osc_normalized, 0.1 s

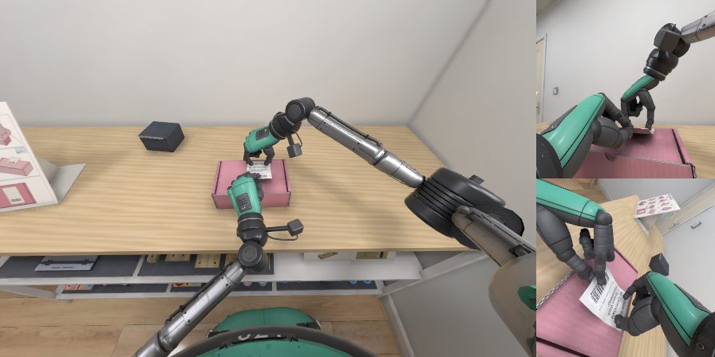R 542 -11 91, 22 -1 -98, 7 100 1, 19, tips 15 23 124, 15 71 126, 6 43 75, -10 40 66, -21 39 60. L 465 -4 107, 87 -24 -44, -50 -44 -75, 0, tips 13 -39 124, 18 -48 125, 6 -45 63, -10 -43 56, -22 -42 51. Base. Head -4 43. Camera 118 -7 485, 67 -6 -74, -8 -100 1

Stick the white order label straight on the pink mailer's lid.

[0.000, 0.000, 0.000, 0.000, 0.000, 0.000, 0.56, 0.000, 0.000, 0.000, 0.000, 0.000, 0.000, 0.000, 0.000, 0.000, 0.000, 0.000, 0.000, 0.000, 0.000, 0.000, 0.010, 0.009, 0.015, 0.000, 0.000, 0.000, 1.00, -0.002, 0.007, 0.002, -0.004, -0.008, 0.004, 0.000, 0.000, 0.000, 0.000, 0.000, 0.000, 0.000, 0.000, 0.000, 0.000, 0.000, 0.000, 0.000, 0.000]
